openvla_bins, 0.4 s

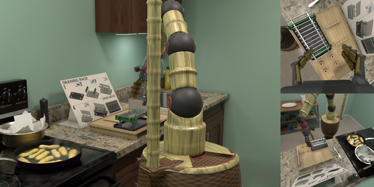R -8 35 1972, -34 92 21, -50 -36 79, 108. Base. Camera 579, 0 -98 -20

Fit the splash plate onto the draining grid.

146 115 186 113 197 205 209 128 128 128
